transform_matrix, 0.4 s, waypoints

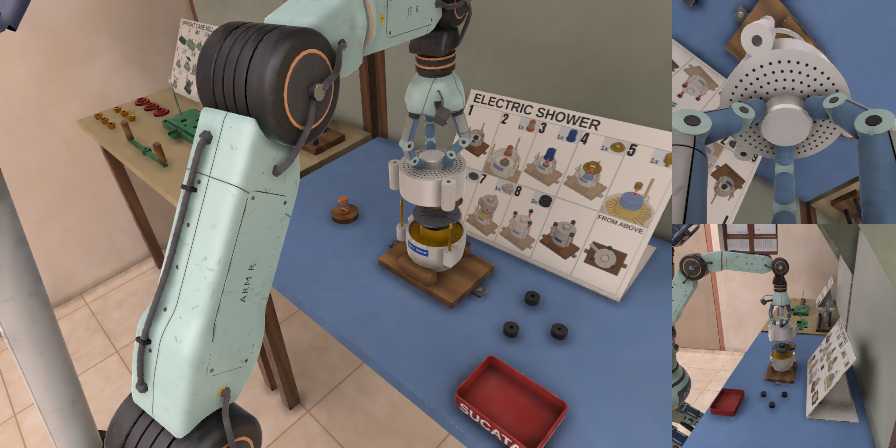R 527 28 262, 0 0 -100, -10 99 0, 36, tips 0 -25 146, 24 13 146, -23 14 147. Camera -94 -310 658, 58 55 -60, 62 -77 -11
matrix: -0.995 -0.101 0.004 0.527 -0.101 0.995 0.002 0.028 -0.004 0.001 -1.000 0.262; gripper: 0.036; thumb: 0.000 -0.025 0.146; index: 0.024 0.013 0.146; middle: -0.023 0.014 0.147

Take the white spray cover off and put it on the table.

matrix: -0.995 -0.102 0.001 0.498 -0.102 0.995 0.002 0.107 -0.001 0.002 -1.000 0.269; gripper: 0.022; thumb: 0.000 0.000 0.133; index: -0.007 -0.004 0.126; middle: 0.010 -0.004 0.126
